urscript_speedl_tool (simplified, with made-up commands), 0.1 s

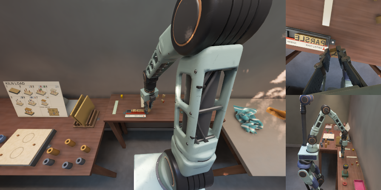R 39 571 406, 0 100 0, 89 0 46, 21. Base. Camera 659, 0 73 68, 100 0 0

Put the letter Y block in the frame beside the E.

speedl(in_tool([0.129, -0.151, -0.005, 0.00, 0.00, -1.41]), a=5)
rq_move(255)
set_base([0.000, 0.000, 0.00])
